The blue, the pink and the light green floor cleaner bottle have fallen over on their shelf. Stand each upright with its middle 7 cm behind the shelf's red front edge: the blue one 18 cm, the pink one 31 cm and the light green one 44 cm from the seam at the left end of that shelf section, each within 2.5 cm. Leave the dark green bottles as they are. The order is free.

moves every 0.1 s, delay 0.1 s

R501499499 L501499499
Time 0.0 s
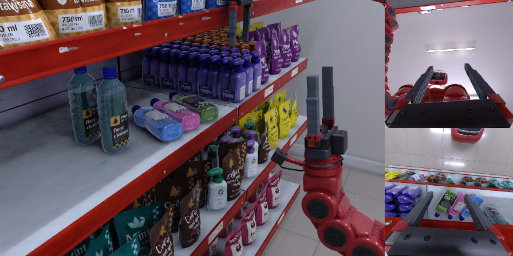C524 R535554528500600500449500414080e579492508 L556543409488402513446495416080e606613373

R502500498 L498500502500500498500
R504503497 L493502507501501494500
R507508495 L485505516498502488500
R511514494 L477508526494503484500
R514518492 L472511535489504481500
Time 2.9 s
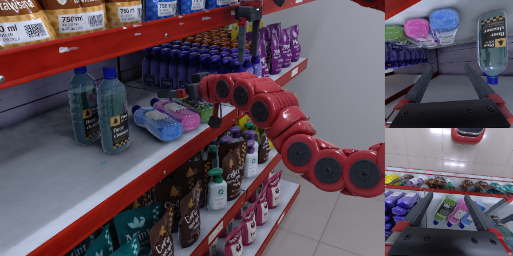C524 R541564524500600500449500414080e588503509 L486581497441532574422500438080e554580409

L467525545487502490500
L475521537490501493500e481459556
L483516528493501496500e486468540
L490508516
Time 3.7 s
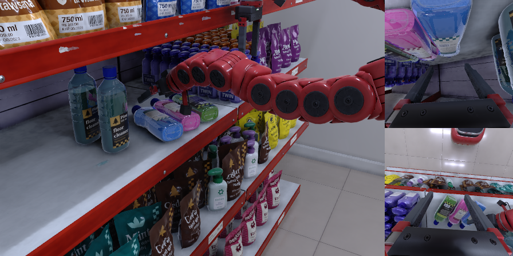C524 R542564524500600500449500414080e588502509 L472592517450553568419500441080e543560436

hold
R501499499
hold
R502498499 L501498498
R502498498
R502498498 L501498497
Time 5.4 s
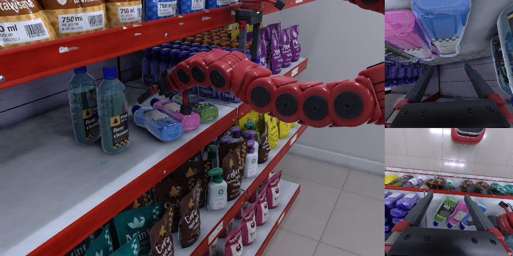C524 R542568524500600500449500414080e589506509 L472593517450553568419500441080e542563436

R501520499e497520500 Le497509503
R501522499e497523500 Le497509503
R501524498e497525500 L501498499e497510503
R501525498e498525500 Le496510503
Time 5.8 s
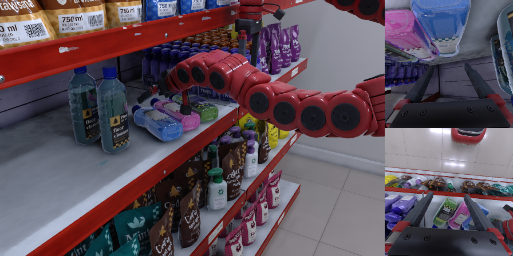C524 R542574524500600500449500414080e589512509 L472593517450553568419500441080e542566436

R500526498e498526500 Le496509503
R500527499e498525500 Le496508503
R501526499e498524500 Le497507503
R501525499e498524500 Le497508504
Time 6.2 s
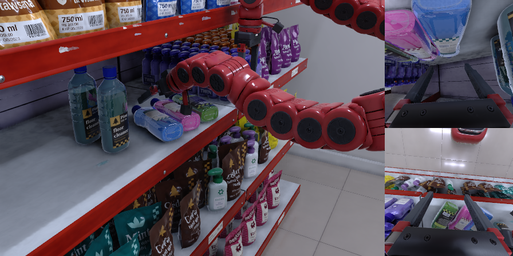C524 R542584524500600500449500414080e588522509 L472592517450553568419500441080e541570437

R502525499e498526500 Le497509504
R501525499e498527500 Le496509504
R501525499e497527500 Le497509504
R501524498e497526500 Le497508504
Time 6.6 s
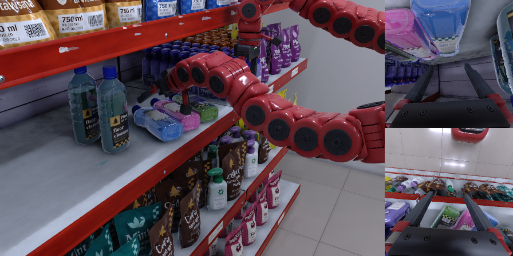C524 R542593524500600500449500414080e589531509 L472592517450553568419500441080e540574438

R501523498e497525500 Le497507504
R501521498e497523500 Le497506504
R500518499e497520500 Le497505504
R500515499e497517500 Le498504503
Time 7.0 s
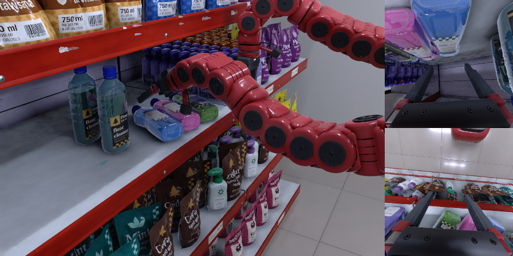C524 R542600523500600500449500414080e588538509 L472592517450553568419500441080e539576438

R500513499e498513500 L501500499e498504503
R501510499e497509500 L501500499
R501507499e498507500
Re498506500 Le499500502
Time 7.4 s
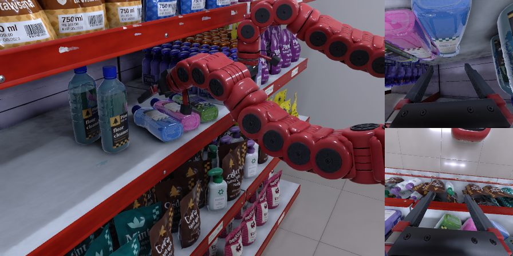C524 R542605524500600500449500414080e588543509 L472592517450553568419500441080e539578439

Re498503500 L500498499e499497501
Le500495500
hold
hold
